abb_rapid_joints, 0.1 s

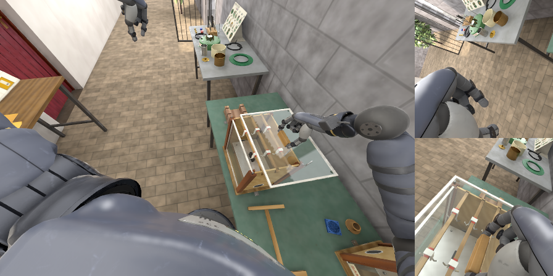R joints 37 41 -28 121 64 -85 24, 476 -136 1118, -14 22 -97, 85 52 -1, 36, tips 17 11 124, 16 79 125, 7 45 63, -10 43 56, -22 42 51. L joints -16 128 23 97 95 -59 23, 550 440 1333, 0 32 -95, -100 0 0, 16, tips 15 -25 124, 16 -68 126, 6 -43 74, -10 -40 66, -21 -39 59. Torso joints 830. Base. Head 21 56. Camera 118 25 1528, 52 20 -83, 36 -93 0
T_ROB_R: MoveAbsJ [37.3,41.3,-27.8,120.8,64.1,-84.6,23.9], vmax, fine, tool0;
T_ROB_R: g_MoveTo 35.6;
T_ROB_R: Set_thumb [17.1,11.5,124.5];
T_ROB_R: Set_index [16.0,79.1,125.5];
T_ROB_R: Set_middle [6.7,45.0,63.0];
T_ROB_R: Set_ring [-10.3,42.9,56.2];
T_ROB_R: Set_little [-21.8,41.5,50.9];
T_ROB_L: MoveAbsJ [-16.2,127.7,22.5,97.4,95.1,-58.8,22.7], vmax, fine, tool0;
T_ROB_L: g_MoveTo 15.7;
T_ROB_L: Set_thumb [15.2,-25.2,124.4];
T_ROB_L: Set_index [15.5,-68.3,125.9];
T_ROB_L: Set_middle [6.4,-43.3,73.7];
T_ROB_L: Set_ring [-9.8,-40.0,66.2];
T_ROB_L: Set_little [-21.5,-38.8,59.5];
Set_torso [829.7];
Set_base [0.0,0.0,0.0];
Set_head [20.9,56.4];

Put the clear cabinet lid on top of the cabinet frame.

T_ROB_R: MoveAbsJ [41.1,34.8,-32.9,115.5,58.8,-83.9,24.6], vmax, fine, tool0;
T_ROB_R: g_MoveTo 20.4;
T_ROB_R: Set_thumb [20.2,46.3,115.9];
T_ROB_R: Set_index [19.3,44.2,115.5];
T_ROB_R: Set_middle [6.7,45.1,63.1];
T_ROB_R: Set_ring [-10.5,43.1,56.1];
T_ROB_R: Set_little [-21.3,41.5,50.8];
T_ROB_L: MoveAbsJ [-15.9,127.6,22.5,97.7,95.0,-58.9,22.8], vmax, fine, tool0;
T_ROB_L: Set_thumb [15.3,-25.2,124.4];
T_ROB_L: Set_index [15.4,-68.0,125.9];
T_ROB_L: Set_middle [6.3,-43.4,73.4];
T_ROB_L: Set_ring [-9.8,-40.1,65.7];
T_ROB_L: Set_little [-21.3,-38.7,59.5];
Set_base [-0.1,0.0,0.0];
Set_head [20.8,56.4];
